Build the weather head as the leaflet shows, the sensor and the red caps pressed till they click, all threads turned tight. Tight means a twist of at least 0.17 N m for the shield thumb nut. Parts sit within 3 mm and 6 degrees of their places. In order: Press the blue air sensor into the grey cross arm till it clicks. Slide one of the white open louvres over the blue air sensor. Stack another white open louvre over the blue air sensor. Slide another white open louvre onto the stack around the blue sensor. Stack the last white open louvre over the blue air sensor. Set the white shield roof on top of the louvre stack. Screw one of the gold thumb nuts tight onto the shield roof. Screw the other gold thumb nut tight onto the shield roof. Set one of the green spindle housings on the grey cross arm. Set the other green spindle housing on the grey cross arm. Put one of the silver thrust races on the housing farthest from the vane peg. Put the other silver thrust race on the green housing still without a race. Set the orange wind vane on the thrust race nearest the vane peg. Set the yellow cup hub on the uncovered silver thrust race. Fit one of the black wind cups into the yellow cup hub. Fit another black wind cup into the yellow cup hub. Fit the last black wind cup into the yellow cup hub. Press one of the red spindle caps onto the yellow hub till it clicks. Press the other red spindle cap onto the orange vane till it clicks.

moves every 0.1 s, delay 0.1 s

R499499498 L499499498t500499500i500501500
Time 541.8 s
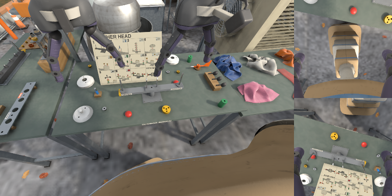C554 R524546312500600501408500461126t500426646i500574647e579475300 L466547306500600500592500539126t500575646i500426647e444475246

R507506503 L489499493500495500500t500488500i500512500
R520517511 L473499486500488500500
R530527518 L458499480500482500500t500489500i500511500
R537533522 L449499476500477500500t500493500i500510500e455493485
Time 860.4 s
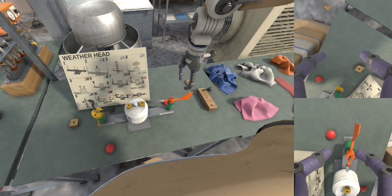C554 R540591340498600500524500403039t500472646i500528647e590506322 L378585262500600500431500573056t500537646i500464646e371505210

hold
hold
hold
hold
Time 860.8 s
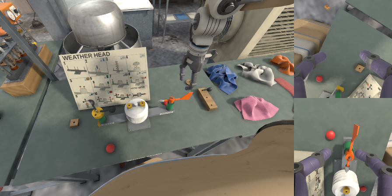C554 R540591340498600500524501403039t500472646i500528647e590506322 L379585261500600500432500573056t500537646i500464646e371505209

hold
R509500502500512500500
R517500506500524500500
R523501510499533500500
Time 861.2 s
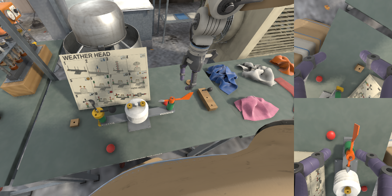C554 R542592340498600500518500402039t500472646i500528647e592506322 L379585261500600500432500573056t500537646i500464646e371505209

R525502511499538500500
R526502512500540499500e513506496
R526503511500538499500e510499494
R525506511500539499500e509501495
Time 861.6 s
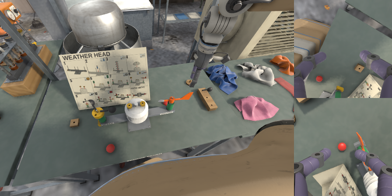C554 R551593345498600500465499406039t500472646i500528647e598510320 L379585261500600500432500573056t500537646i500464646e371505209

R525510511500539499500e509508498
R525513511499538499500e509513500
R526516511499539499500e508513500
R526518511500540499500e508512499
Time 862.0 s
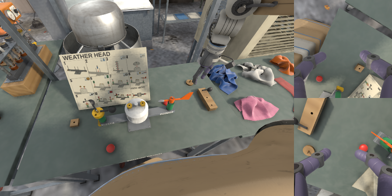C554 R562597351499600500419499441039t500472646i500528647e603512319 L379585261500600500432500573056t500537646i500464646e371505210

R525517511501539499500
R525517511501538499500
R525517511500539500500
R526517511500539500500
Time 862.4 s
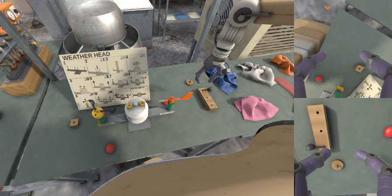C554 R573605356499600500400499496039t500472646i500528647e607518318 L379585261500600500432500573056t500537646i500464646e371505209

R526517511500539499500
R525517511500539499500
R525517511501539499500
R526517511501540499500
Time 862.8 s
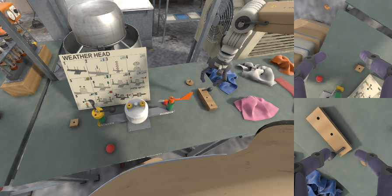C554 R584613362499600499414500552039t500472646i500528647e608524319 L379585261500600500432500573056t500537646i500464646e371505209

R525516511501539500500
R522514509501534500500
R519512507500529499500
R513508506500521499500
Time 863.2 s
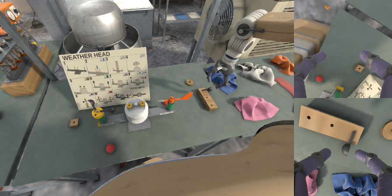C554 R594621367499600500456500590039t500472646i500528647e608530319 L379585261500600500432500573056t500537646i500464646e371505209

R508505504501514499500
R504502501501507500500
hold
hold
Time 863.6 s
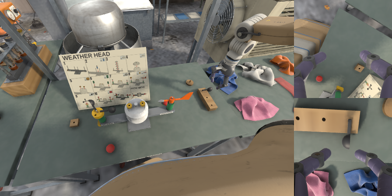C554 R598624369500600500478500597039t500472646i500528647e607532320 L379585261500600500432500573056t500537646i500464646e371505209

hold
hold
R499498498
R498498498
hold
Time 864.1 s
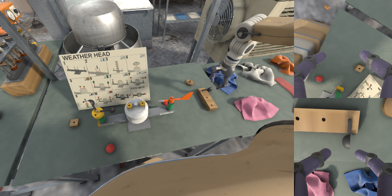C554 R598624369500600500478500597039t500472646i500528647e607532320 L379585261500600500432500573056t500537646i500464646e371505209

hold
hold
R500511498500499500500
R501524498
R501527498
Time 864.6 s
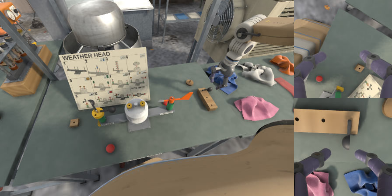C554 R598626369500600500477500597039t500472646i500528647e606533321 L379585261500600500432500573056t500537646i500464646e371505209

R500523499
R500516499
R500511498
hold
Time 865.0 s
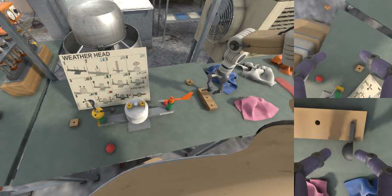C554 R598637369500600499477501597039t500472646i500528647e604539322 L379585261500600500432500573056t500537646i500464646e371505209

hold
R500498499
hold
Rt500505500i500495500
hold
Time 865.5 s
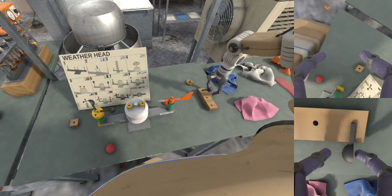C554 R598638369500600500477500597039t500472646i500528647e604540322 L379585261500600500432500573056t500537646i500464646e371505209

Ri500495500
Rt500505500i500495500
Ri500495500
Rt500504500i500495500
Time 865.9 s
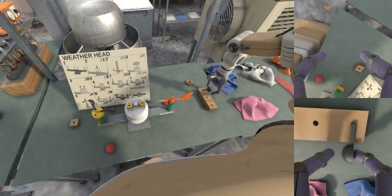C554 R598638369500600500477500597027t500478646i500522647e604540322 L379585261500600500432500573056t500537646i500464646e371505209

Rt500505500i500495500
Ri500495500
Rt500504500i500495500
Rt500504500i500495500
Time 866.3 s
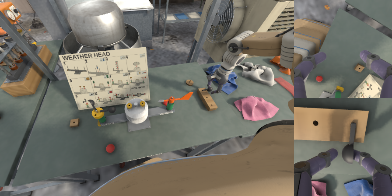C554 R598638369500600500477500597016t500484646i500516647e604540322 L379585261500600500432500573056t500537646i500464646e371505209

Rt500504500i500495500
Rt500505500i500495500
Rt500505500i500495500
Rt500505500i500495500
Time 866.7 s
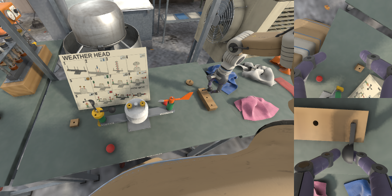C554 R598638369500600500477500597005t500489646i500511647e604540322 L379585261500600500432500573056t500537646i500464646e371505209

Rt500502500i500497500
Rt500505498i500491496
Rt500511494i500482490
Rt500515491i500476486
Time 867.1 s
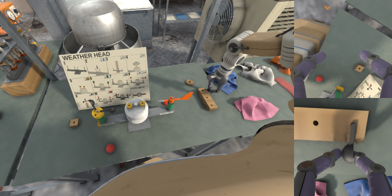C554 R598638369500600500477500597001t500491646i500509647e604540322 L379585261500600500432500573056t500537646i500464646e371505209

Rt500515492
Ri500477488
Rt500515493
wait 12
R500498499499499504500
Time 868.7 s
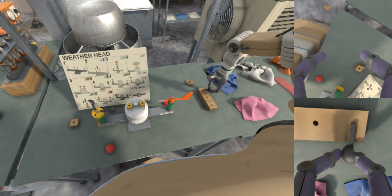C554 R598638369500600500477500597000t500492645i500508646e604540322 L379585261500600500432500573056t500537646i500464646e371505209

R501496499498499508500
R501493499499500507500
R499488498500500503500
R496478497500497500500
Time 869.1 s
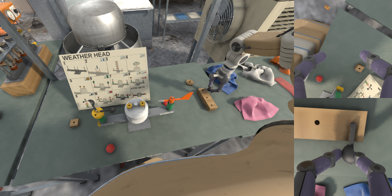C554 R598637369492600498476500597000t500492645i500508646e604540322 L379585261500600500432500573056t500537646i500464646e371505209

R491468496501492500500
R480463492502481500500
R469463488502470499500
R463464486503464498500
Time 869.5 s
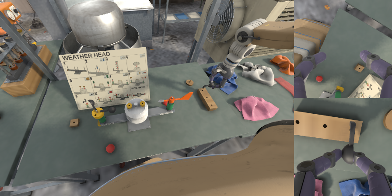C554 R594625368492600499463498593000t500492645i500508646e608533320 L379585261500600500432500573056t500537646i500464646e371505209

R461465486503463499500
R460466486502462499500e492479503
R460466486501462499500e487479506
R461465486501462498500e483473506
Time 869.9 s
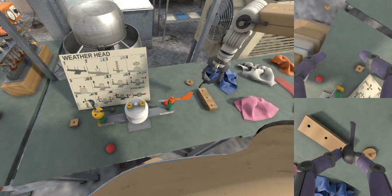C554 R578611362495600500420496560000t500492645i500507646e608525319 L379585261500600500432500573056t500537646i500464646e371505209

R463466486501463499500e480472506
R463467486501463499500e479473505
R462470486501463499500e475472505
R462477486501464498500e472475505
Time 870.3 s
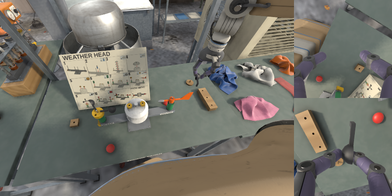C554 R562597357497600501400497507000t500492645i500507646e601514320 L379585261500600500432500573056t500537646i500464646e371505209

R464484487501465498500e472482506
R469491489500468499500
R474495491500473499500
R481497492500481500500
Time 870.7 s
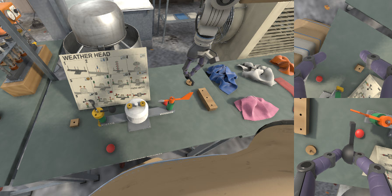C554 R547590351500600502410501456000t500492645i500507646e591505322 L379585261500600500432500573056t500537646i500464646e371505210

R487497494500487500500
hold
R499499498500498500500
R501499499
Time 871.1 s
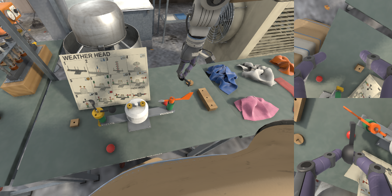C554 R540589349501600502421502439000t500492645i500507646e586504323 L379585261500600500432500573056t500537646i500464646e371505209

hold
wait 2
R502499499
hold
R502499499
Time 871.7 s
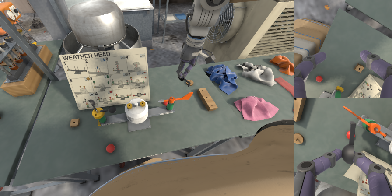C554 R541589349501600502421502438000t500492645i500507646e586504323 L379585261500600500432500573056t500537646i500464646e371505209

hold
hold
hold
B499503502
R501499499 B496512508
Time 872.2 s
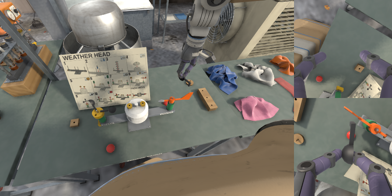C554 R541589349501600502421502438000t500492645i500507646e586504323 L379585261500600500432500573056t500537646i500464646e371505209

B493525517
B489536525
B487543530
B486547533
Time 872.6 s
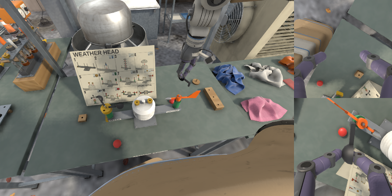C554 R540589348500600502421501438000t500492645i500507646e584504322 L378585260500600500432500573056t500537646i500464646e369506207

B486548533
B487542529
B489536525
B492524517
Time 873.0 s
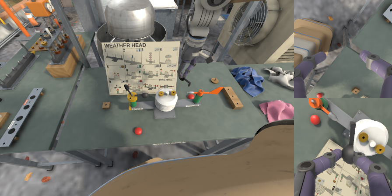C554 R541589349501600502421502438000t500492645i500507646e587504323 L379585261500600500432500573056t500537646i500464646e372505210

B496511508
hold
hold
hold
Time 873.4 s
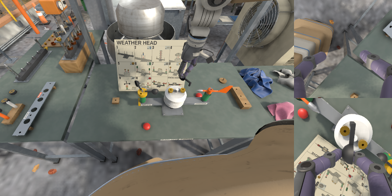C554 R542589350501600502421502438000t500492645i500507646e587504324 L380585262500600500432500573056t500537646i500464646e372505211

hold
hold
hold
hold
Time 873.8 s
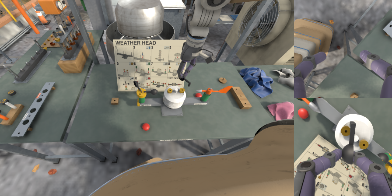C554 R541589349501600502421502438000t500492645i500507646e586504323 L379585261500600500432500573056t500537646i500464646e371505209

hold
R489501495500488500500
R475502491500475500500
R465502488500466500500
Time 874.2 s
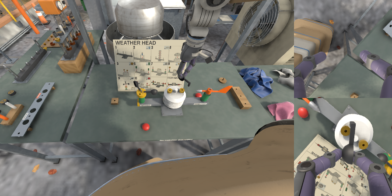C554 R539589348501600502425502433000t500492645i500507646e584504323 L379585261500600500432500573056t500537646i500464646e371505209

R462503486499462500500
R460504486499460500500
R461504486499460500500e461496501
R461504486500460500500e461495498
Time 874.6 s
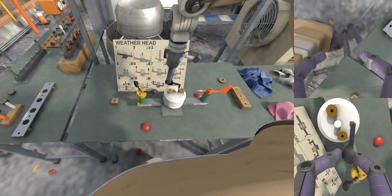C554 R523591343501600501471501404000t500492645i500507646e571503325 L379585261500600500432500573056t500537646i500464646e371505209

R461503486500460501500
R461503486499460501500
R460504487499460501500
R461505488500461501500
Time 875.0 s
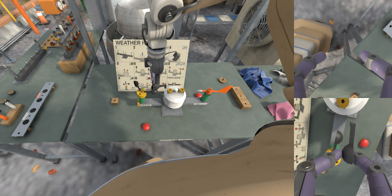C554 R506593337501600500530500405000t500492645i500507646e555501324 L379585261500600500432500573056t500537646i500464646e371505209

R463506487500461501500
R467511488500464501500
R473515490500472501500
R482517493500481501500
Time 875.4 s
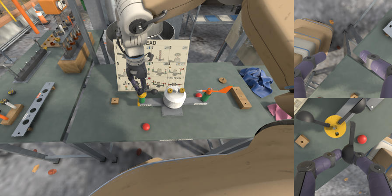C554 R489597331501600500577499436000t500492645i500507646e539503319 L379585261500600500432500573056t500537646i500464646e372505210

R491516496500489501500
R498509498500495501500
hold
R502499499
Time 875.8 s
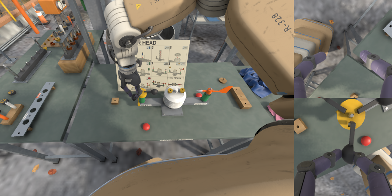C554 R484603329500600500588500453000t500492645i500507646e533507318 L379585261500600500432500573056t500537646i500464646e372505210

hold
hold
R501500498502501499500
R500501498503501498500
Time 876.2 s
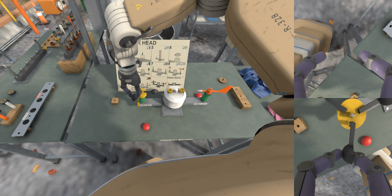C554 R484604329500600500588500453000t500492645i500507646e533507318 L379585261500600500432500573056t500537646i500464646e371505210

R500502498503500498500
R501503499
R502504499
R502505499
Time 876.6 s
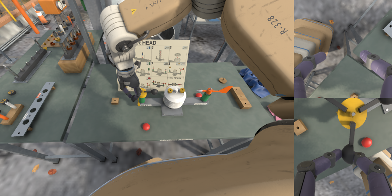C554 R483605329502600503588500452000t500492645i500507646e530508317 L379585261500600500432500573056t500537646i500464646e372505210

R503508498500498500500e496503499
R503510498500497500500
R503506498500498500500
R502502499
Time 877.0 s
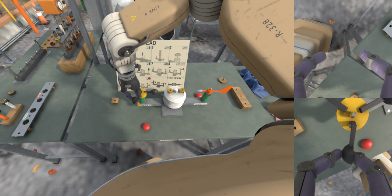C554 R484609329503600503589499454000t500492645i500507646e529509317 L379585261500600500432500573056t500537646i500464646e372505210

hold
hold
R502485499
R502472501
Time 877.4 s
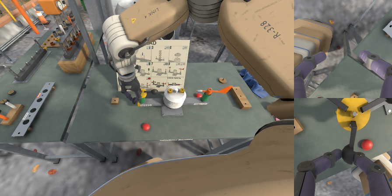C554 R484609329503600503589499455000t500492645i500507646e529510317 L379585261500600500432500573056t500537646i500464646e372505210

R501473506
R501484510
R501492508
R502497503
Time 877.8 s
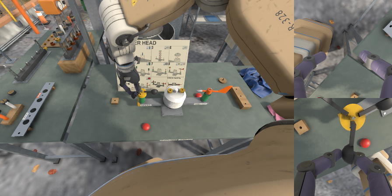C554 R483600331502600503589499455000t500492645i500507646e531504316 L379585261500600500432500573056t500537646i500464646e371505210

R502499500
hold
hold
R501502497498501501500
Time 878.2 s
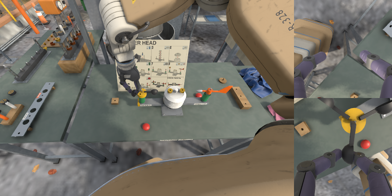C554 R484600332503600503589499455000t500492645i500507646e531504316 L379585261500600500432500573056t500537646i500464646e372505210

R501504496495501503500
R502505496494501504500
R502505495494502504500
R502505494494502504500
